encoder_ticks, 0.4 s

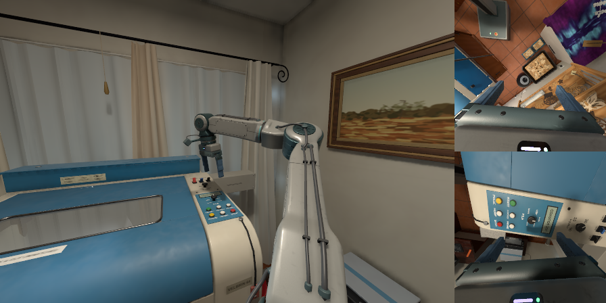R joints 5 123 84 117 -104 115, 401 -650 136, -11 -9 -99, 85 -52 -5, 110. L joints -5 140 63 138 -106 -18, 439 620 272, 0 0 -100, 0 100 0, 110. Torso joints 785. Camera 89 -84 325, 39 -91 -16, -92 -40 0
2106,3448,3004,3375,862,3354,110,1996,3643,2763,3622,840,1847,110,785

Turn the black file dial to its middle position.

2092,3489,2966,3410,855,3324,110,1995,3643,2762,3623,840,1847,110,785
